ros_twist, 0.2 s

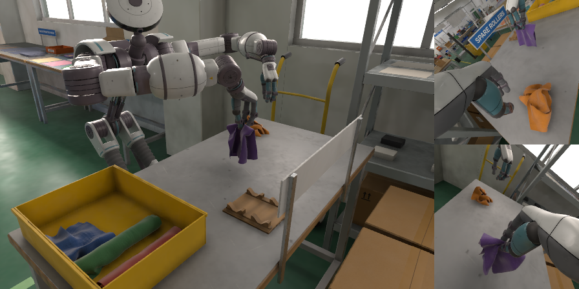R 759 -12 1028, -1 -1 -100, 17 98 -1, 0, tips 20 45 154, 31 65 155, 6 64 154. L 637 378 1023, -1 0 -100, -77 64 0, 30, tips 22 -33 153, 30 -83 154, 6 -83 154. Base. Camera 1385 -961 1465, -56 71 -42, 78 62 1

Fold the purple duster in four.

right_twist: {linear: {x: 0.000, y: 0.000, z: 0.000}, angular: {x: 0.00, y: 0.00, z: 0.00}}
right_gripper: {position: 0.000}
right_thumb: {thumb_x: 0.000, thumb_y: 0.000, thumb_z: 0.000}
right_index: {index_x: 0.000, index_y: 0.000, index_z: 0.000}
right_middle: {middle_x: 0.000, middle_y: 0.000, middle_z: 0.000}
left_twist: {linear: {x: 0.000, y: 0.000, z: 0.000}, angular: {x: 0.00, y: 0.00, z: 0.00}}
left_gripper: {position: 0.030}
left_thumb: {thumb_x: 0.000, thumb_y: 0.000, thumb_z: 0.000}
left_index: {index_x: 0.000, index_y: 0.000, index_z: 0.000}
left_middle: {middle_x: 0.000, middle_y: 0.000, middle_z: 0.000}
cmd_vel: {linear: {x: 0.000, y: 0.000}, angular: {z: 0.00}}
